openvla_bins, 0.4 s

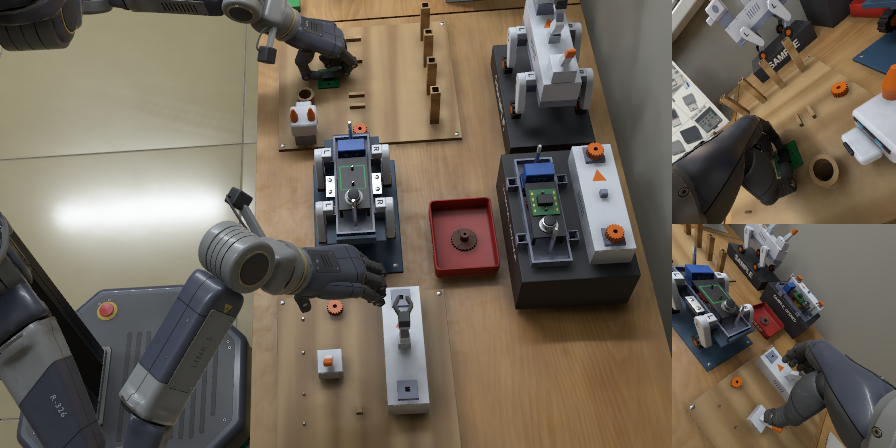R 1 94 1163, 7 52 85, 93 -34 14, 76, tips 15 1 125, 21 92 125, 4 93 125, -13 93 122, -27 94 107. L -12 -268 1558, 12 52 85, -99 12 7, 9, tips 17 -29 106, 18 -63 107, 6 -43 73, -10 -40 65, -21 -39 59. Base. Camera 1181, -7 -52 -85

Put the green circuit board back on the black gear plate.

128 128 128 128 128 128 201 128 128 128 128 128 128 128 128 128 128 128 128 128 128 128 127 123 118 128 128 128 0 128 125 128 128 129 128 128 128 126 128 128 125 128 127 126 128 128 128
